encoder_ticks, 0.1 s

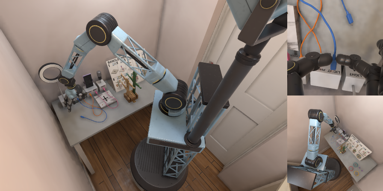R joints 6 48 2 98 -12 35 -46, 748 -80 925, -1 -8 -100, 63 77 -7, 6, tips 0 -17 158, 30 94 177, 0 12 160, -30 95 176. Torso joints 618. Camera 182 620 1902, 6 -66 -74, -98 -16 7
2122,2595,2076,3163,1913,2441,1525,6,0,-17,158,30,94,177,0,12,160,-30,95,176,618

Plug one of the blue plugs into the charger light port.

2125,2653,2068,3117,1914,2423,1534,0,0,-5,151,30,94,177,0,-10,146,-30,95,176,618
